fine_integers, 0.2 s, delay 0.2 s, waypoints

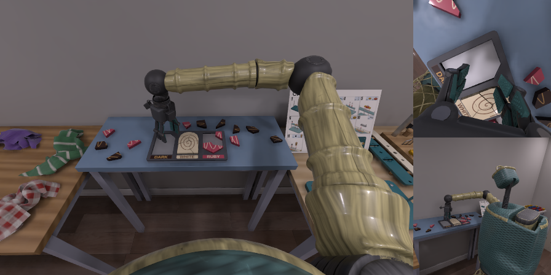R 705 -16 66, -1 0 -100, 56 -83 0, 63. Head -16 44. Camera 129 -23 566, 69 -20 -69, -28 -96 0
70503,-1588,6595,-30023,-9248,102,6272,-2807,7628

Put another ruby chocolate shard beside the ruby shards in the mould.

76071,9002,6528,-30146,-8725,-103,6270,-2801,7628
